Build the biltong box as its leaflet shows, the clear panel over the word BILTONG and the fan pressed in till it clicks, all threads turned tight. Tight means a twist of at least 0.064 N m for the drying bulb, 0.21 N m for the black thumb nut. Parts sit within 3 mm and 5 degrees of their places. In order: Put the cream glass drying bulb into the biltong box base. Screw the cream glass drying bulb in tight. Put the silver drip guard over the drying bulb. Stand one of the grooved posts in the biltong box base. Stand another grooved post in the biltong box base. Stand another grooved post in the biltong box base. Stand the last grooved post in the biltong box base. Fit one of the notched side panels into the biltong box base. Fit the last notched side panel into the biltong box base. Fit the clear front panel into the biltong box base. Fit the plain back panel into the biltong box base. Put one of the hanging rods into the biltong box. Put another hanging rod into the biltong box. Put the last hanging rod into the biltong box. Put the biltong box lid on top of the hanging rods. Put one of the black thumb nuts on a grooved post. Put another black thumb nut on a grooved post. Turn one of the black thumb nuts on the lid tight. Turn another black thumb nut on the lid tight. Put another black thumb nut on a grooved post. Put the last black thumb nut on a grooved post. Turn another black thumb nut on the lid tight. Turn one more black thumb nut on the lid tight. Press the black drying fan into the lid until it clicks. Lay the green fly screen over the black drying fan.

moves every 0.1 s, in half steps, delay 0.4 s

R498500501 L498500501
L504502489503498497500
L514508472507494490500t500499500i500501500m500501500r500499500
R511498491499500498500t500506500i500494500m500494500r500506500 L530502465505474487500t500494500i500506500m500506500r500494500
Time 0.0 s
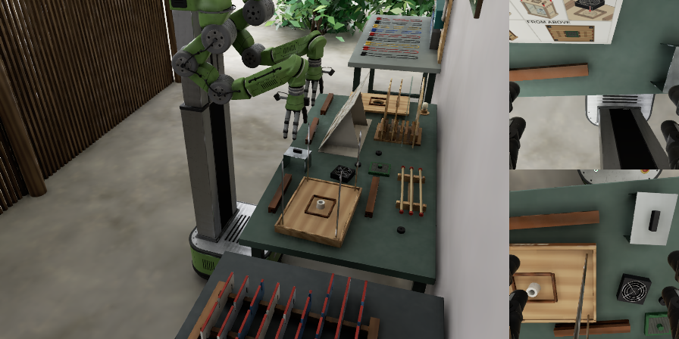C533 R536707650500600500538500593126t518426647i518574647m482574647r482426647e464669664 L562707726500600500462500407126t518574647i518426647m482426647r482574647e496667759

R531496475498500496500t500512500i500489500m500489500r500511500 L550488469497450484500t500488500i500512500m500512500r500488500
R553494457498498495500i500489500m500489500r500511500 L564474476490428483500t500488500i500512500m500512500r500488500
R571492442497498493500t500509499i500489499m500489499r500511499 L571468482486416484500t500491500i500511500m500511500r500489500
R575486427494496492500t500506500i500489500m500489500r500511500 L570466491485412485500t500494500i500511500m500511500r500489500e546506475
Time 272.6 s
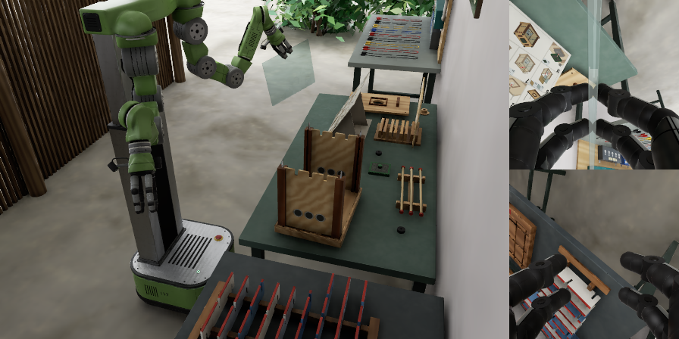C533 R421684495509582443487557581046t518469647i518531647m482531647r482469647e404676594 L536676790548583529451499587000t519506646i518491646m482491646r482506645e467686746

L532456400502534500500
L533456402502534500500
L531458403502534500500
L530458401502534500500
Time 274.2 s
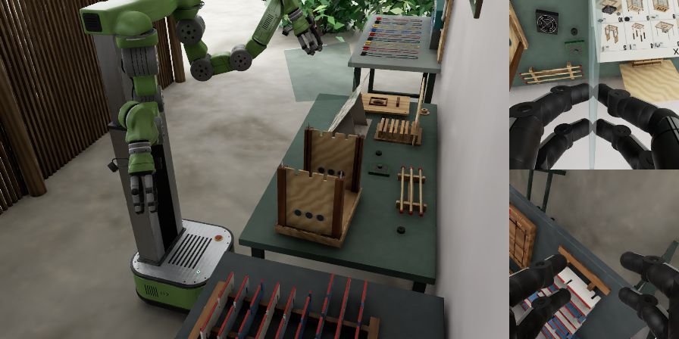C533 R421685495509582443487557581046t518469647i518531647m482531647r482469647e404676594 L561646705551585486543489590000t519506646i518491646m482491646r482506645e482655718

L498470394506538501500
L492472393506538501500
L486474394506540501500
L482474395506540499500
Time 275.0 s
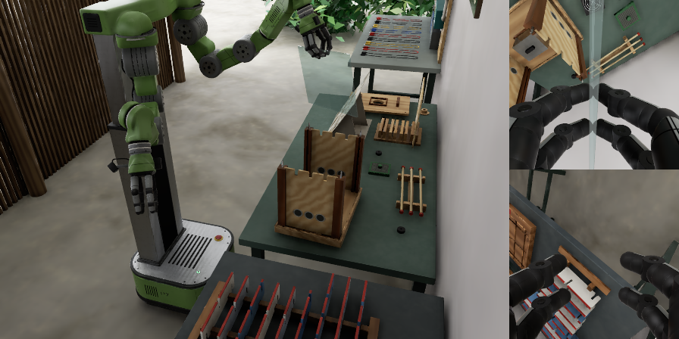C533 R421685495509582443487557581046t518469647i518531647m482531647r482469647e404676594 L561636660537588470583483554000t519506646i518491646m482492646r482507645e489639699

L455486402508546506500
L451486405508548508500
L442492411507550511500
L434498417507552513500
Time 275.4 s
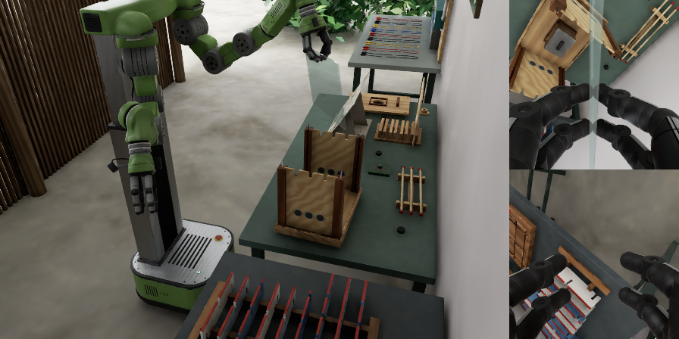C533 R421685495509582443487557581046t518469647i518531647m482531647r482469647e404676594 L555632638525591467595483525000t519506646i518491646m482492646r482507645e490629688

Re501502498 L432504427506550515500e488442464
L437508439506546515500
L451520458503534512500e499490469
L470532476501520506500e503524477
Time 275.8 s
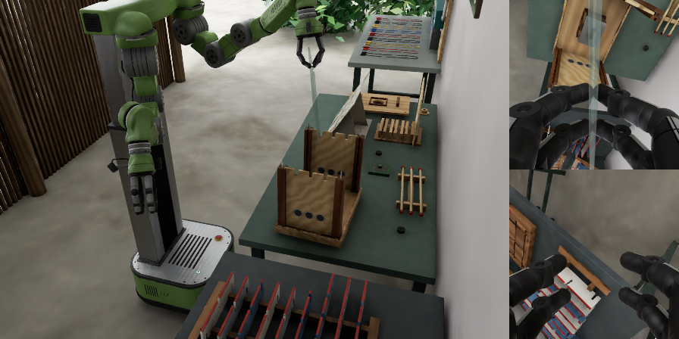C533 R421685495509582443487557581046t518469647i518531647m482531647r482469647e404676594 L544631617506594467599490490000t519506646i518491646m482492646r482507645e489618677

L486538493500510502500e504532489
Re500498498 L494532499e501528496
L495520503e501518498
L497504505498500500500
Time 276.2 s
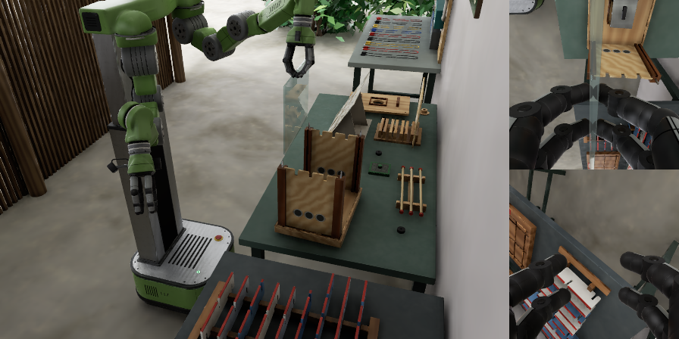C533 R420685495509582443487557581046t518469647i518531647m482531647r482469647e404676594 L532635605488595472593500462000t519506646i518491646m482492645r482507645e487609670

Li500543465
hold
hold
hold
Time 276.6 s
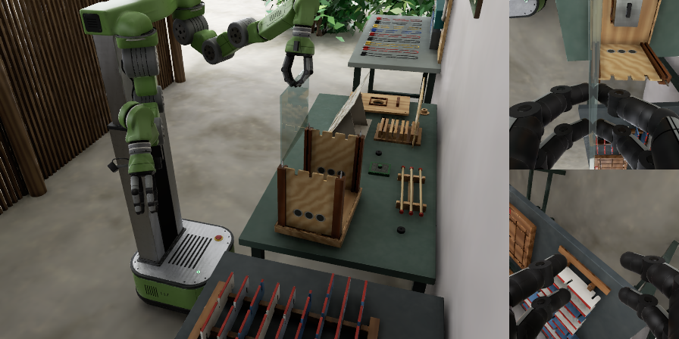C533 R421685495509582443487557581046t518469647i518531647m482531647r482469647e404676594 L531641604487595472591500459000t519506646i518491646m482492646r482506645e487615669

L497496507
L496496509
L496496509
hold
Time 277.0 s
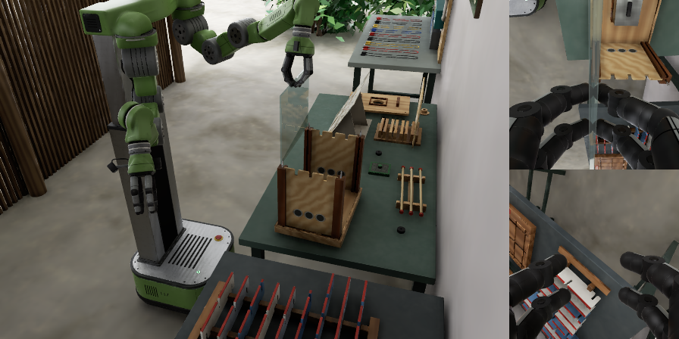C533 R421685495509582443487557581046t518469647i518531647m482531647r482469647e404677594 L531641604487595472591500459000t519506646i518491646m482492645r482507645e487615669

hold
hold
L502498501500498498500
L506500501499498494500
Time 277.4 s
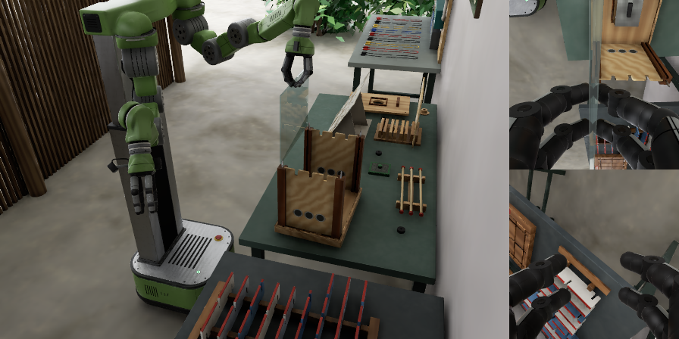C533 R421685495509582443487557581046t518469647i518531647m482531647r482469647e404677594 L531642605487595472591501459000t519506646i518491646m482492645r482507645e487616669

L504500501
hold
hold
hold
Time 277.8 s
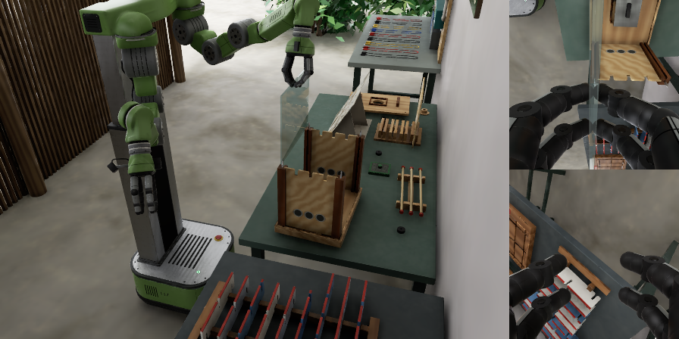C533 R421685495509582443487557581046t518469647i518531647m482531647r482469647e404677594 L532642604488595471592500460000t519506646i518491646m482492645r482507645e487616669

hold
L499496504
hold
hold
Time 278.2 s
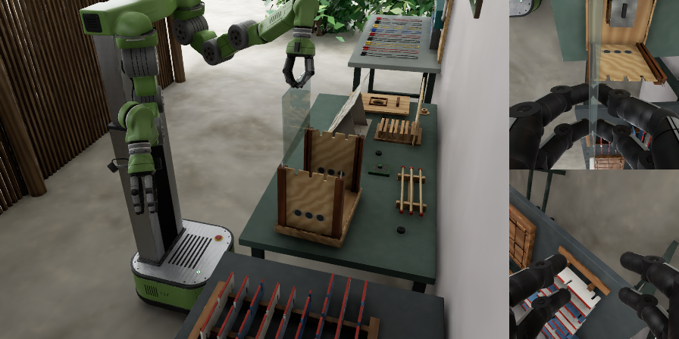C533 R421685495509582443487557581046t518469647i518531647m482531647r482469647e404677594 L533642604489595471592498460000t519506646i518491646m482492645r482507645e488617669

hold
L497494505
hold
L497498505
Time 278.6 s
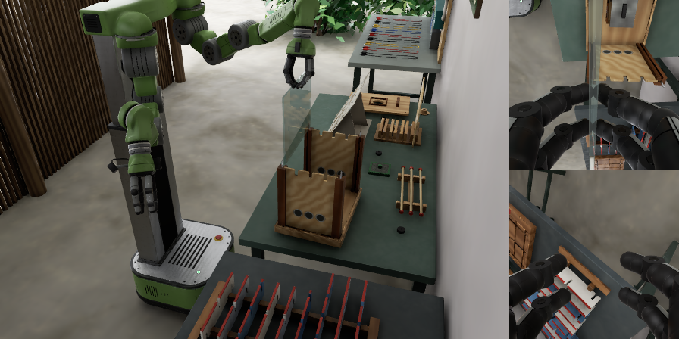C533 R421685495509582443487557581046t518469647i518531647m482531647r482469647e404677594 L533642604489595471592498460000t519506646i518491646m482492645r482507645e488617669

L497504505
L497506503
L496504501
L494502501
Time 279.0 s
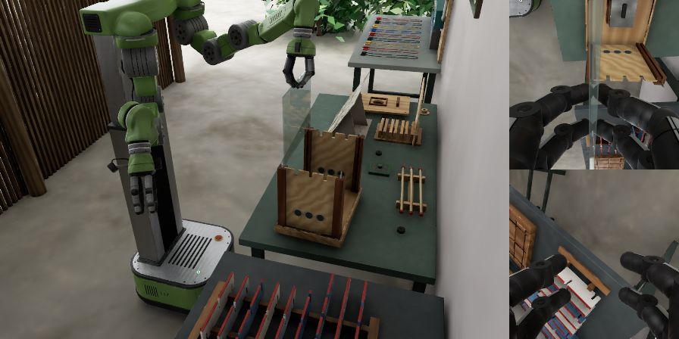C533 R421685495509582443487557581046t518469647i518531647m482531647r482469647e404677594 L533642604489595471592498460000t519506646i518491646m482492645r482507645e488617669

hold
hold
hold
hold
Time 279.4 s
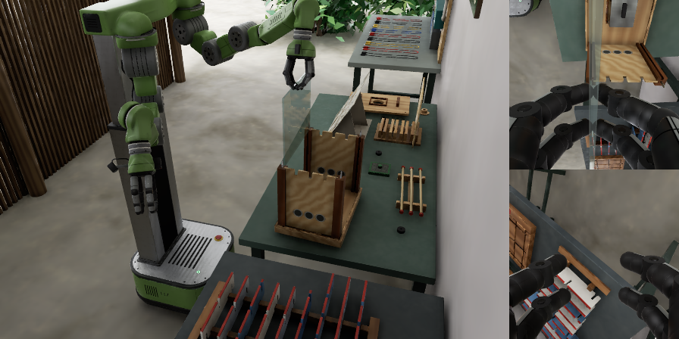C533 R421685495509582443487557581046t518469647i518531647m482531647r482469647e404677594 L533644603489595471592498460000t519506646i518491646m482492645r482507645e488618668

L498488500
L497478503
L497468503501500498500
L497468505
L497478507
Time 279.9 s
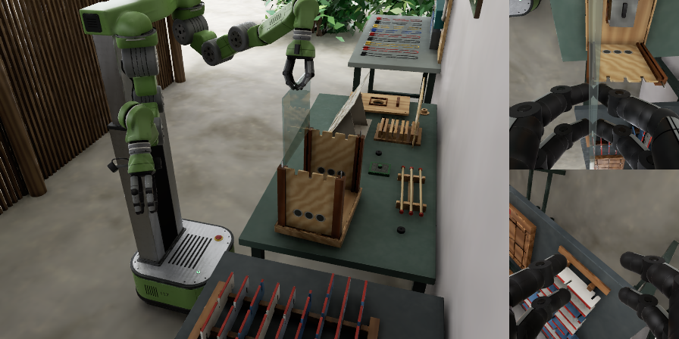C533 R421685495509582443487557581046t518469647i518531647m482531647r482469647e404677593 L533644603489595471592498460000t519506646i518491646m482492645r482507645e488619668

hold
L497494507
hold
hold
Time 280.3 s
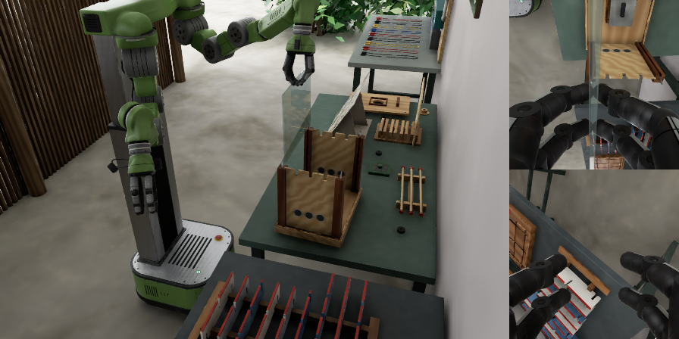C533 R421685495509582443487557581046t518469647i518531647m482531647r482469647e404677594 L533639603490595472592498460000t519506646i518491646m482492645r482507645e488614668

hold
L496502507498500500500
L496510511499502502500
L499514513
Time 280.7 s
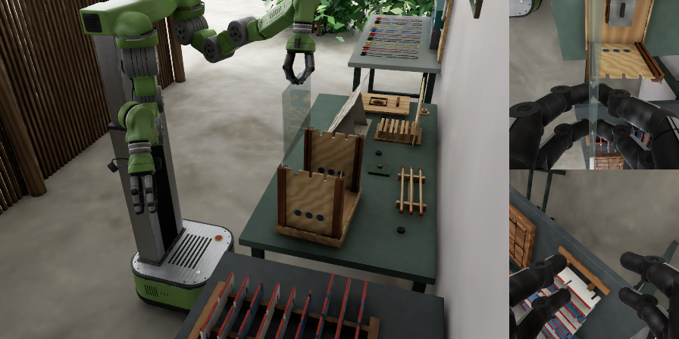C533 R421685495509582443487557581046t518469647i518531647m482531647r482469647e404677594 L533639603490595472592498460000t519506646i518491646m482492645r482507645e488613668

L498510511499502502500
hold
L497498505500500502500
hold
hold
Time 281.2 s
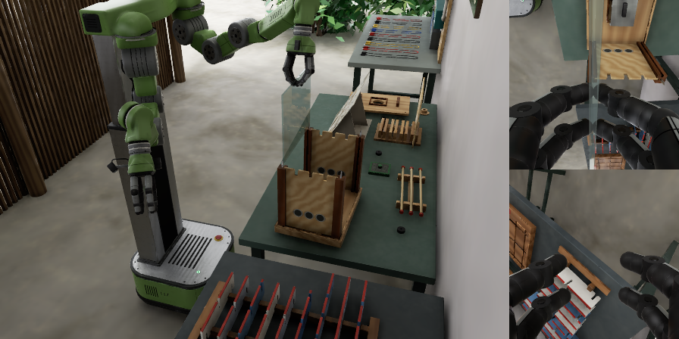C533 R421685495509582443487557581046t518469647i518531647m482531647r482469647e404677594 L533641604489595471591499459000t519506646i518491646m482492645r482507645e488616669

L500496508
L503496512
hold
hold
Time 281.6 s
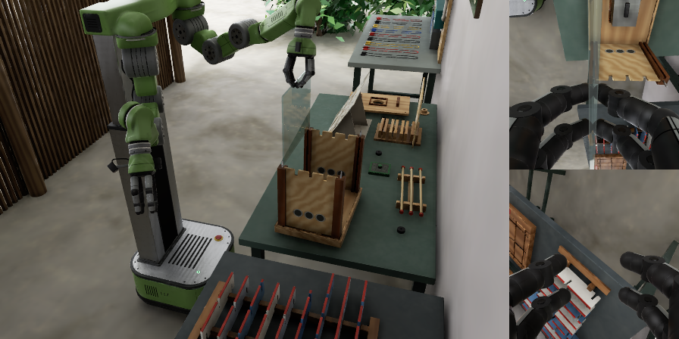C533 R421685495509582443487557581046t518469647i518531647m482531647r482469647e404677593 L533642604487595471591500459000t519506646i518491646m482492645r482507645e488616669

L497496505
hold
L497496505
L497502505
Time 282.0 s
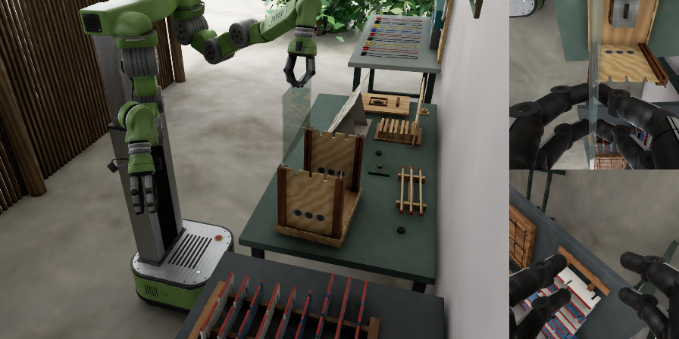C533 R421685495509582443487557581046t518469647i518531647m482531647r482469647e404677594 L533642605487595471591500459000t519506646i518491646m482492645r482507645e489616669

L497506505
L497506503
L496502501
hold
hold
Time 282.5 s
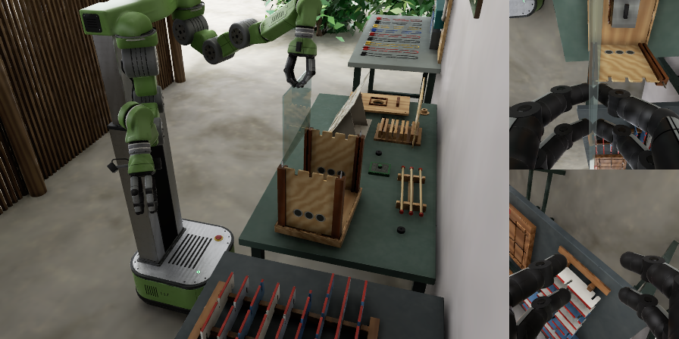C533 R421685495509582443487557581046t518469647i518531647m482531647r482469647e404677593 L533643605487595471591500459000t519506646i518491646m482492645r482507645e489616669

hold
L497494503
L496492501
hold
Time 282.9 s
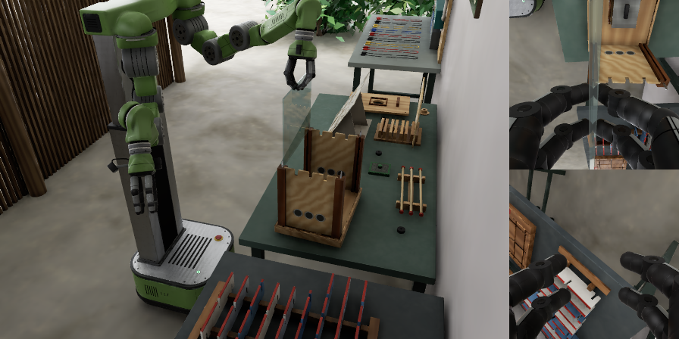C533 R421685495509582443487557581046t518469647i518531647m482531647r482469647e404677594 L533644605487595471591500459000t519506646i518491646m482492645r482507645e489618669

hold
hold
hold
hold
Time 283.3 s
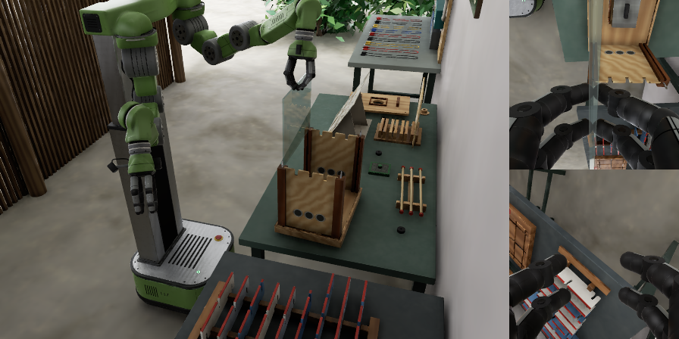C533 R421685495509582443487557581046t518469647i518531647m482531647r482469647e404677594 L533644604487595471591500459000t519506646i518491646m482492645r482507645e489618669

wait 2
L499496504
hold
L497494505
hold
L497496505
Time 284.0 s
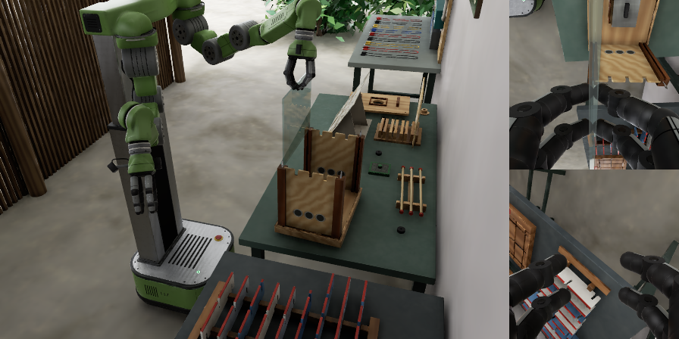C533 R421685495509582443487557581046t518469647i518531647m482531647r482469647e404677594 L533644604487595471591500459000t519506646i518491646m482492645r482507645e489618669

L497502505
L497508505
L497514505
L497512505
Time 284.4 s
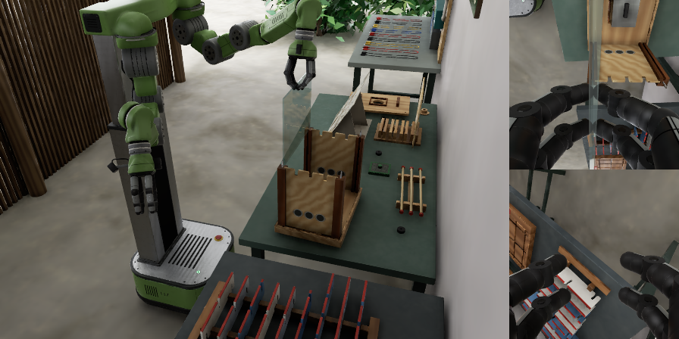C533 R421685495509582443487557581046t518469647i518531647m482531647r482469647e404677594 L533644604487595471591500459000t519506646i518491646m482492645r482507645e489617669

L497510507
hold
hold
hold
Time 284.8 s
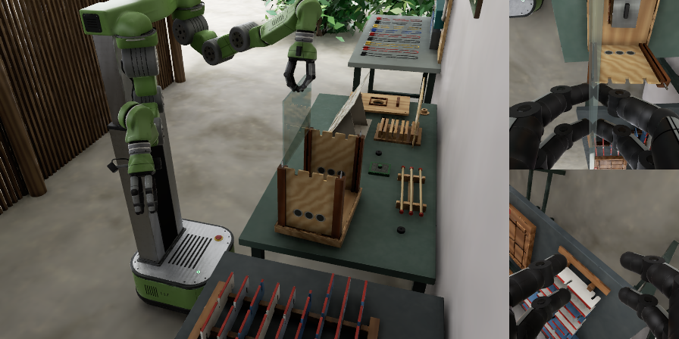C533 R421685495509582443487557581046t518469647i518531647m482531647r482469647e404677594 L533646604487595471591500459000t519506646i518491646m482492645r482507645e489619669

L502500508
L502492508
L501486506
L499484506
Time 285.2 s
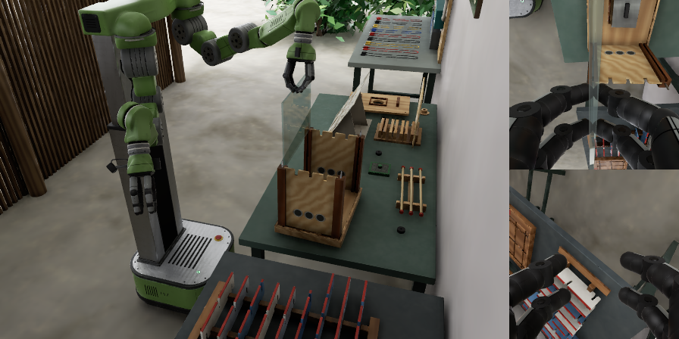C533 R420685495509582444487557581046t518469647i518531647m482531647r482469647e404677594 L533646603488595471591499459000t518506646i518492646m482492645r482507645e489620668

L497486505t499471481i501543466m501541469r501461470
hold
hold
hold
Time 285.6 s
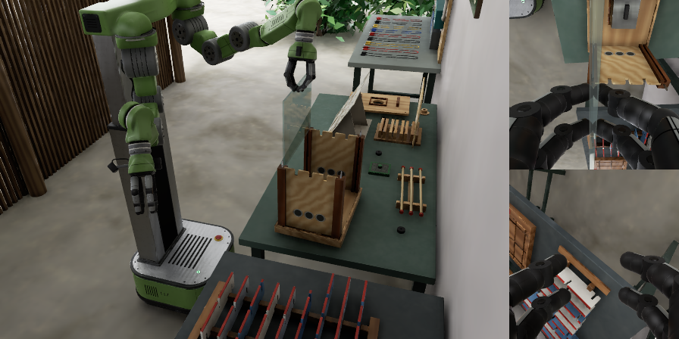C533 R421685495509582443487557581046t518469647i518531647m482531647r482469647e404677594 L534645604487595472591500459000t519506646i518492646m482492645r482507645e489618668

L496496501
L496496499
L496494499
hold
